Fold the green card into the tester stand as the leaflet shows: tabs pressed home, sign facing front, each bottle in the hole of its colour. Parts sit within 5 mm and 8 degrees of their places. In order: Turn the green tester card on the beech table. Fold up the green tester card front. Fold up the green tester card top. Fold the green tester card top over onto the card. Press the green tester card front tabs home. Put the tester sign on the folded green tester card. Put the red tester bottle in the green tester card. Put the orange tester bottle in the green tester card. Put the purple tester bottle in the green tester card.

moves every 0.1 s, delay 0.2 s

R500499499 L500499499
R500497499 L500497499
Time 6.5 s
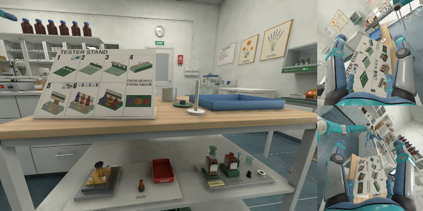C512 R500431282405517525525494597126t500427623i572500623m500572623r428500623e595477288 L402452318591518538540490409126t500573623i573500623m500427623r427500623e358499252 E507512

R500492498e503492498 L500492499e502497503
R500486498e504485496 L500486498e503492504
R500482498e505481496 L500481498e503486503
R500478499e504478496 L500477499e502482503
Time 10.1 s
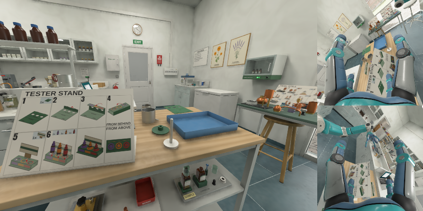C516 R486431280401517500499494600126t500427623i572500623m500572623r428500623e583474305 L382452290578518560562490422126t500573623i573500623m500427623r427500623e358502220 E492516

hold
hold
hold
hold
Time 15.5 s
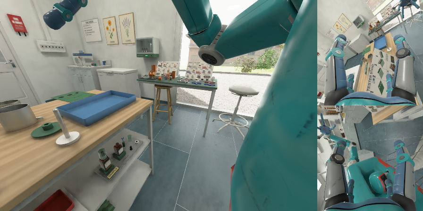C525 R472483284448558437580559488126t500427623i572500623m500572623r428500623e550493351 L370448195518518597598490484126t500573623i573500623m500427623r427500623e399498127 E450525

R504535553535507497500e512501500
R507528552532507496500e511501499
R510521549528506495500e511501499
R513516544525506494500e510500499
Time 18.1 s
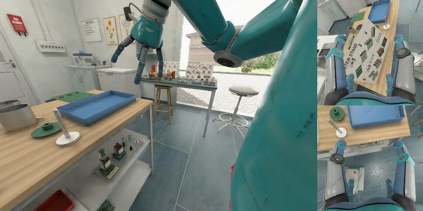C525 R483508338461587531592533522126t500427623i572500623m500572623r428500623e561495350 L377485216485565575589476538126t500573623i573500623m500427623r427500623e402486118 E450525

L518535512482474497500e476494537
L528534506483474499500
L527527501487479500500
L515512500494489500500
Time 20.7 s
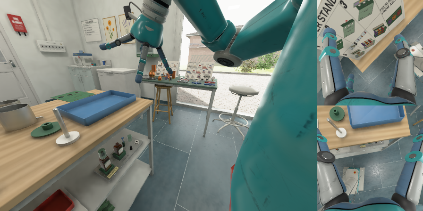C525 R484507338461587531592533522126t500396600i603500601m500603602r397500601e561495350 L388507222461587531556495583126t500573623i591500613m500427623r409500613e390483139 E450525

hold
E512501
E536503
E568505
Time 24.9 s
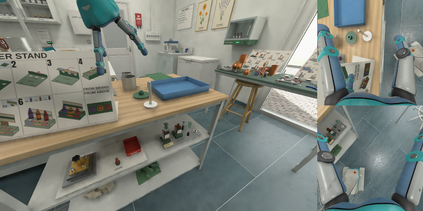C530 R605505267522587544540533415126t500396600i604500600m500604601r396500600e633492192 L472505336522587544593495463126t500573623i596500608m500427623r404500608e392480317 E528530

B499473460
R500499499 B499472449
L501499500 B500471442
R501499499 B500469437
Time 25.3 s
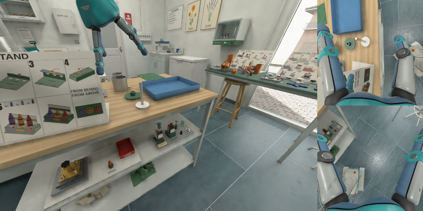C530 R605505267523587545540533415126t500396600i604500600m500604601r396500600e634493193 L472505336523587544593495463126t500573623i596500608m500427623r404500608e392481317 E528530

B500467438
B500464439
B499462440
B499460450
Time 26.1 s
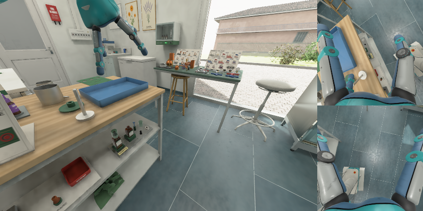C530 R606505266523587545541533415126t500396600i604500600m500604600r396500600e634493193 L472505336523587544593495463126t500573623i596500608m500427623r404500608e392481317 E528530

L497498498 B497452500
B499451502
B504451504
B510451514
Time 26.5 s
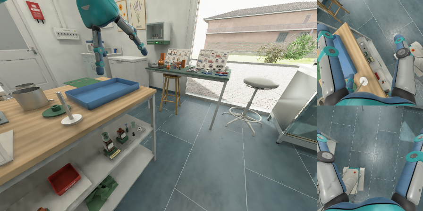C530 R605505267523587545541533415126t500396600i604500600m500604600r396500600e634493192 L472505336523587544593495463126t500573623i596500608m500427623r404500608e393480318 E528530

R501500503 B517451519
B523452521
B529452521
B535453522
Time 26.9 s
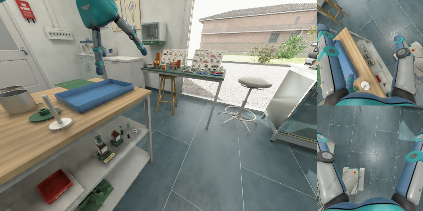C530 R605505267523587545540533415126t500396600i604500600m500604600r396500600e635493194 L472505336523587544593495463126t500573623i596500608m500427623r404500608e392480318 E528530

B540454522
B545455522
B551456522
B555457522
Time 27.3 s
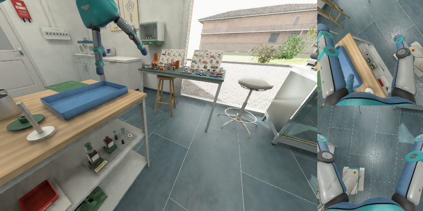C530 R605505267523587545540533415126t500396600i604500600m500604600r396500600e634493193 L472504336523587545593495463126t500573623i596500608m500427623r404500608e392480317 E528530

R500499501 B559458522
L499499500 B562459522
B565460522
B568461522
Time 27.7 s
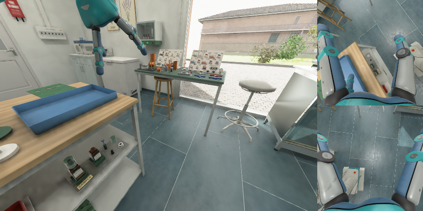C530 R605505267523587545541533415126t500396600i604500600m500604600r396500600e634493193 L472504336523587545593495463126t500573623i596500608m500427623r404500608e392480317 E528530

B569462523
B571464523
B572465523
B572466523
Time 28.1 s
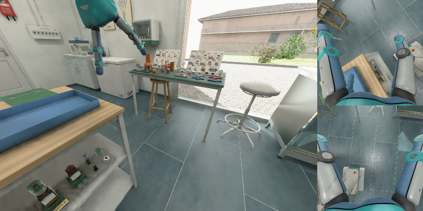C530 R605505267522587544540533415126t500396600i604500600m500604600r396500600e634493193 L472504336523587544593495463126t500573623i596500608m500427623r404500608e391480316 E528530

B572467523
B571469523
B570470523
B568471523
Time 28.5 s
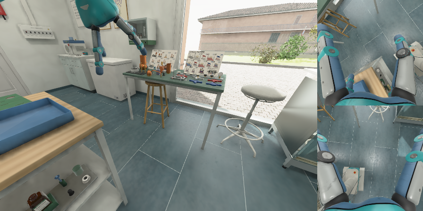C530 R605505267522587545540533415126t500396600i604500600m500604600r396500600e635493197 L472504336523587544593495463126t500573623i596500608m500427623r404500608e393480320 E528530

B566472523
B563473523
B560474523
B556475523
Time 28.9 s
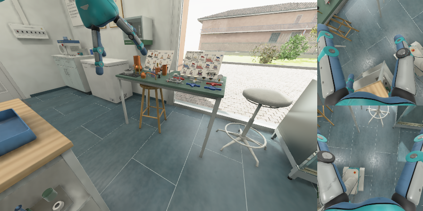C530 R605505267522587544540533415126t500396600i604500600m500604600r396500600e634492193 L472505336523587544593495463126t500573623i596500608m500427623r404500608e391480316 E528530

B552476523
B548477523
B543478523
B537478523
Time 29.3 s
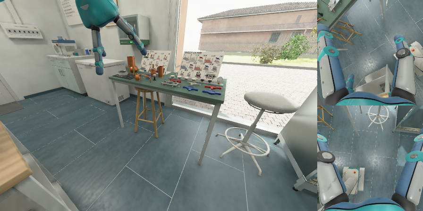C530 R605505267522587544540533415126t500396600i604500600m500604600r396500600e635492195 L472504336523587544593495463126t500573623i596500608m500427623r404500608e392480318 E528530

B532479523
R498498498 B527479523
B521479523
B515480523
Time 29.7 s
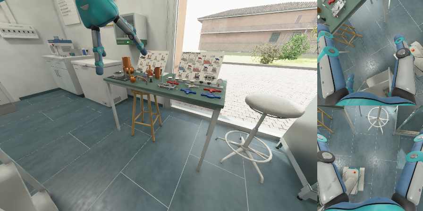C530 R605505267522587544540533415126t500396600i604500600m500604600r396500600e634492193 L472505336523587544593495463126t500573623i596500608m500427623r404500608e391480316 E528530

B509480523
hold
B502481520
B505482514
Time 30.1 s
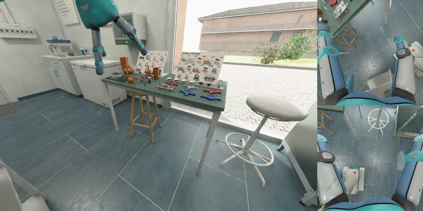C530 R605505267522587544540533415126t500396600i604500600m500604600r396500600e634492195 L472505336522587544593495463126t500573623i596500608m500427623r404500608e390480315 E528530

B510482521
L501500502 B515483533
B520483549
B524485563
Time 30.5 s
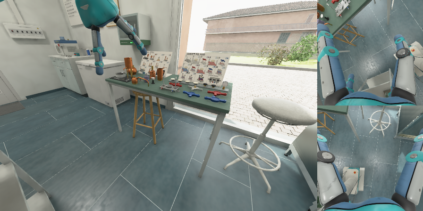C530 R605505267523587545541533415126t500396600i604500600m500604600r396500600e634493194 L472504336523587545593495463126t500573623i596500608m500427623r404500608e391480317 E528530

R499498500 L498499499 B528487572
B533489578
R499500502 B537491586
L500499501500499500500 B540494592
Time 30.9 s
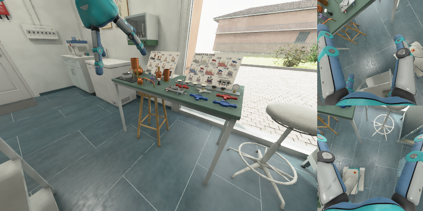C530 R605505267523587545541533415126t500396600i604500600m500604600r396500600e635493198 L472504336523587545593495463126t500573623i596500608m500427623r404500608e390480316 E528530

L499499500 B544497596
B547500598
R500499502 B550503598
B552506597
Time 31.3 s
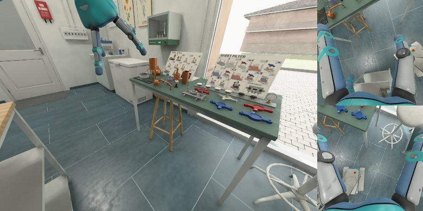C530 R605505267522587545540533415126t500396600i604500600m500604600r396500600e634493194 L471504336522587545593495464126t500573623i596500608m500427623r404500608e391480317 E528530

B555509592
L499499500 B557512584
B560514575
B560515568
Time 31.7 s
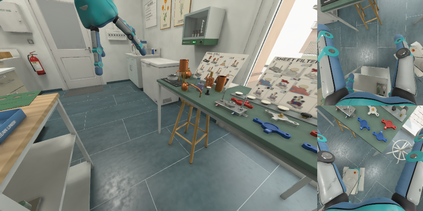C530 R605505267522587545540533415126t500396600i604500600m500604600r396500600e633493194 L471504336522587545593495464126t500573623i596500608m500427623r404500608e391480316 E528530

B559516564
R499498498 B559518562
B559520560
R499499501 B558521561
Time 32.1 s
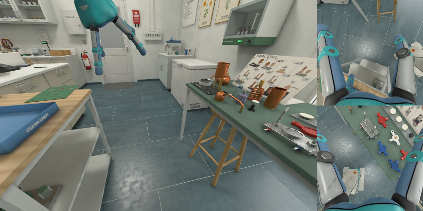C530 R605505267522587544540533415126t500396599i604500600m500604600r396500600e635493201 L471504336522587545593495464126t500573623i596500608m500427623r404500608e389480316 E528530

B557522560
B555524556
L500499500 B552526552
B549527549
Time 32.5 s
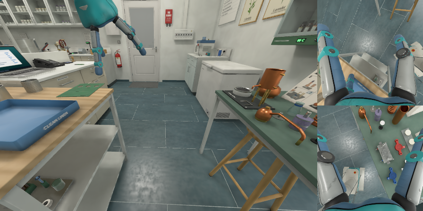C530 R605505267522587544540533415126t500396599i604500600m500604600r396500600e634493194 L471505336522587545593495464126t500573623i596500608m500427623r404500608e391480316 E528530

B546529544
B542530539
B538532534
B534533529
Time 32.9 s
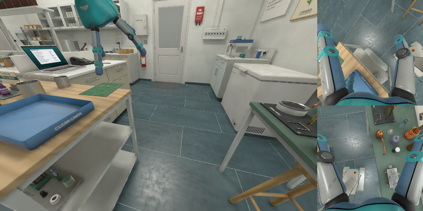C530 R605505267522587545540533415126t500395599i604500600m500604600r396500600e635493199 L471505336522587545593495464126t500573623i596500608m500427623r404500608e390480316 E528530

B530534523
L500499499500501500500 B525535517
B520536510
R499498497 L499498499 B515537503
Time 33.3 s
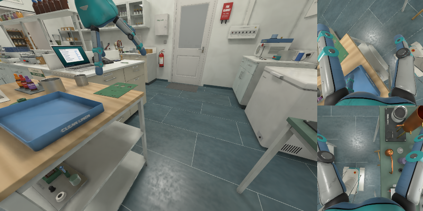C530 R605505267522587544540533415126t500395599i604500600m500604600r396500600e634493194 L471505336522587545593495464126t500573623i596500608m500427623r404500608e391480316 E528530

B510538497
B505539490
B502540483
L500498498 B505540485
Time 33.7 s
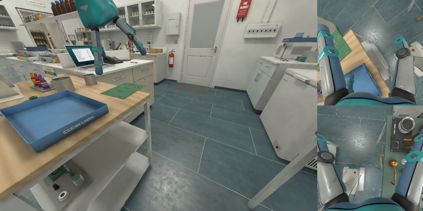C530 R605505267522587544540533415126t500395599i604500600m500604600r396500600e633492193 L471505336523587544593495463126t500573623i596500608m500427623r404500608e391480316 E528530

B515539494
B528538486
B540537480
B549536479
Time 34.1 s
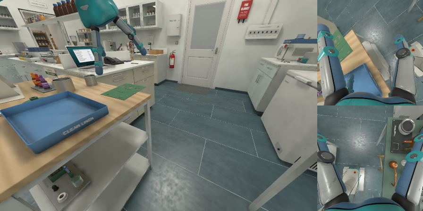C530 R605505267523586545541534415126t500395599i604500600m500604600r396500600e635493197 L472504336523586545593495463126t500573623i596500608m500427623r404500608e392480319 E528530

L501499500 B557535479
B562534478
B565532478
B565531478
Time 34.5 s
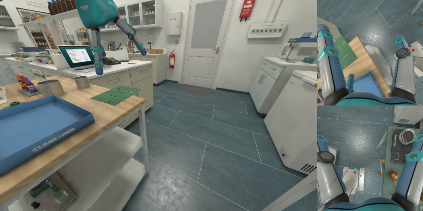C530 R605505267523587545541533415126t500395599i604500600m500604600r396500600e634493194 L472504336523587545593495463126t500573623i596500608m500427623r404500608e391480316 E528530

B563530477
R499498498 B558529477
B550529477
B541528477
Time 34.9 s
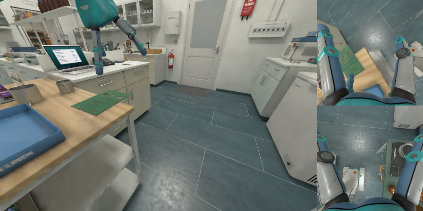C530 R605505267522587544540533415126t500395599i604500600m500604600r396500600e633492193 L472505336522587544593495463126t500573623i596500608m500427623r404500608e391480316 E528530

R499498497 B530528477
B517528476
hold
hold
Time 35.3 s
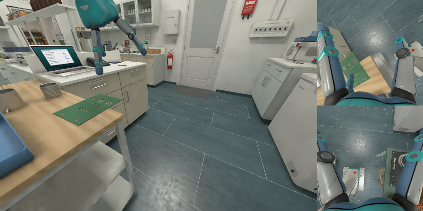C530 R605505267522587544540533415126t500395599i604500600m500604600r396500600e633492193 L472505336522587544593495463126t500573623i596500608m500427623r404500608e391480315 E528530

hold
hold
hold
hold
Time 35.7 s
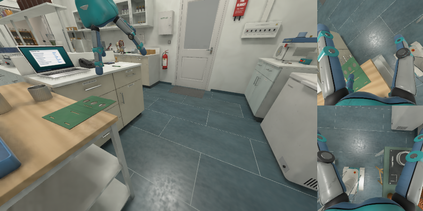C530 R605505267523587545541533415126t500395599i604500600m500604600r396500600e634493194 L472504336523587545593495463126t500573623i596500608m500427623r404500608e391480316 E528530

hold
hold
hold
B501500500
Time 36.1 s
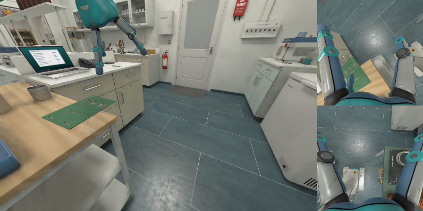C530 R605505267523587545540533415126t500395599i604500600m500604600r396500600e634493194 L472504336523587545593495463126t500573623i596500608m500427623r404500608e391480316 E528530

B504500500
B509500502
B515500503
B521500500
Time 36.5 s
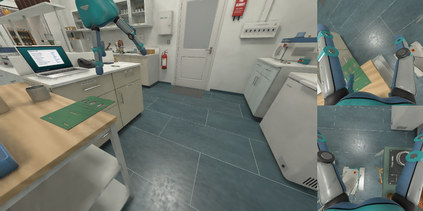C530 R605505267522587545541533415126t500395599i604500600m500604600r396500600e634493195 L472504336523587545593495463126t500573623i596500608m500427623r404500608e391480317 E528530

B526500498
B531500497
B536500496
B541500496
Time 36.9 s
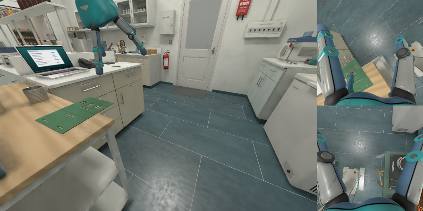C530 R605505267523587545540533415126t500395599i604500600m500604600r396500600e635493195 L472504336523587545593495463126t500573623i596500608m500427623r404500608e392480318 E528530

B545500497
B550500497
B554500497
B558500498
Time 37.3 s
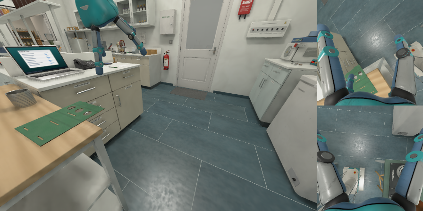C530 R605505267522587545540533415126t500395599i604500600m500604600r396500600e635493196 L472505336523587544593495463126t500573623i596500608m500427623r404500608e392480319 E528530

B561500499
B564500499
B567500499
B570499499
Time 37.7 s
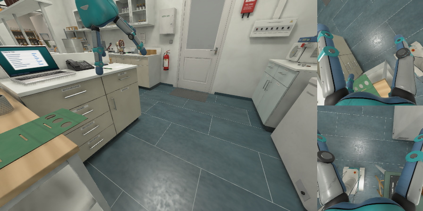C530 R605505267522587545540533415126t500395599i604500600m500604600r396500600e634493193 L472505336523587544593495463126t500573623i596500608m500427623r404500608e391480316 E528530

B571499499
B572499501
B574499502
B575500503
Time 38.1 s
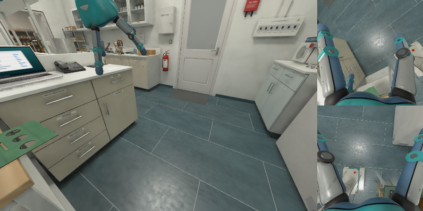C530 R605505267523587544540533415126t500395599i604500600m500604600r396500600e634493193 L472504336523587545593495463126t500573623i596500608m500427623r404500608e391480316 E528530

B574500504
B574500503
B574500502
B573500503
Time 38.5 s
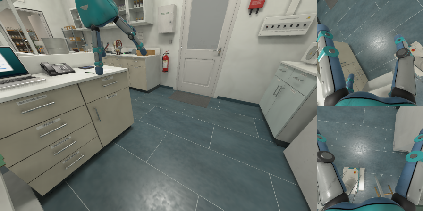C530 R605505267522587544540533415126t500395599i604500600m500604600r396500600e635492197 L472505336523587544593495463126t500573623i596500608m500427623r404500608e392480319 E528530

B571500503
B569500503
B567500503
B565500503
